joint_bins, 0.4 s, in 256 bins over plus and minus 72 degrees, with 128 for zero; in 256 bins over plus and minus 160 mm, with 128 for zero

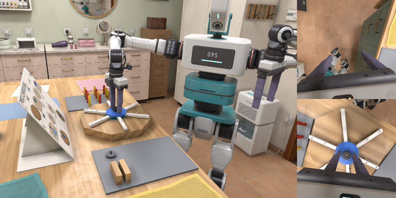R joints 113 72 -116 106 -85 85 59, 421 -386 960, 0 -1 -100, 45 90 -1, 49. L joints 112 58 -85 118 112 -106 -54, 364 248 1107, 0 0 -100, 89 -45 0, 115. Torso joints 385. Base. Camera 1314 146 1442, -86 -35 -38, -39 92 5

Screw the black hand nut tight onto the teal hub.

128 128 128 128 128 128 37 97 128 128 128 128 128 128 128 229 128 128 128 128
